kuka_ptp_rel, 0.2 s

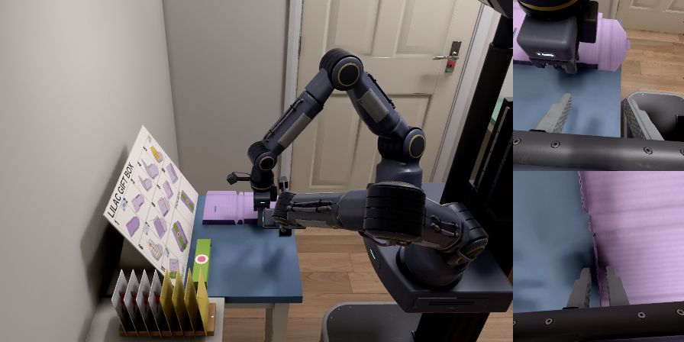R joints -30 50 -21 94 -5 44 19, 488 -86 22, -1 0 -100, -1 -100 0, 20. L joints 21 44 40 110 -14 31 -70, 433 8 78, 0 -64 -77, -100 0 0, 70. Torso joints 471. Base. Camera 531 928 880, -2 -83 -56, -100 2 1

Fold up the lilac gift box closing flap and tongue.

; hold
